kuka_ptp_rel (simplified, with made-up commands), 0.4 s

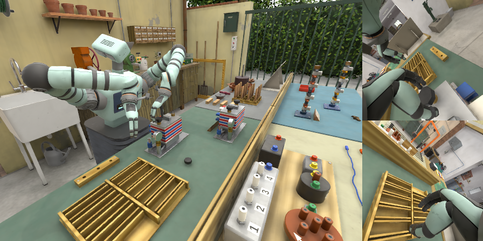R joints 139 77 -108 123 -137 115 -113, 495 -262 206, -6 -14 -99, 77 -64 4, 38, tips 12 14 104, 20 64 105, 5 65 105. L joints 141 45 -111 105 -47 34 147, 450 -64 177, 0 0 -100, -9 100 0, 51, tips 13 -7 104, 20 -71 105, 5 -70 105. Torso joints 149. Base. Camera 989 -633 537, -52 74 -44, 83 56 -3

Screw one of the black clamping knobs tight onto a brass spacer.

R: PTP_REL {A1 -0.39, A2 -0.41, A3 0.00, A4 -0.39, A5 0.02, A6 -0.24, A7 0.13}
R: GRIP(37.7)
L: PTP_REL {A1 8.06, A2 -3.16, A3 -8.83, A4 3.01, A5 4.17, A6 -9.56, A7 13.37}
L: GRIP(50.8)
